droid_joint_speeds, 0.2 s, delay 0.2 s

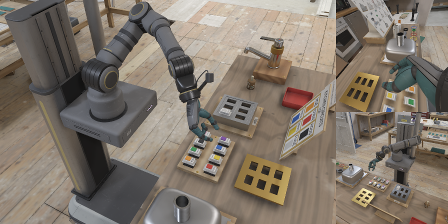R joints -81 59 -100 126 65 37 70, 502 -53 182, 72 17 -67, -9 -94 -33, 17, tips 13 19 105, 12 60 105, 5 37 62. Torso joints 472. Base. Camera 671 -627 787, -36 66 -66, 89 45 -4

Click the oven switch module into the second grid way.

[0.10, 0.17, 0.27, -0.01, 0.00, -0.30, -0.12, 0.78, 0.000, 0.000, 0.000, 0.000, 0.000, 0.000, 0.000, 0.000, 0.000, 0.000, 0.000, 0.000, 0.00]
